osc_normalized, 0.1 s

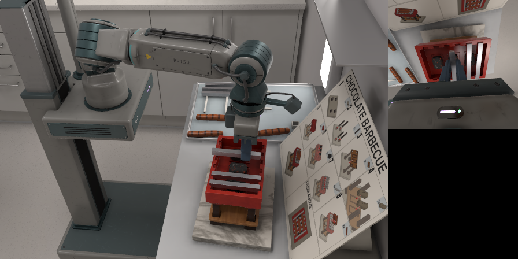R 535 -413 1063, 0 1 -100, -9 -100 -1, 11. Base. Camera 521 -1031 1637, -12 76 -63, 99 12 -5

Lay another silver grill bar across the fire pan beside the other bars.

[0.004, -0.020, -0.018, 0.000, 0.000, 0.000, 1.00, 0.000, 0.000, 0.000]
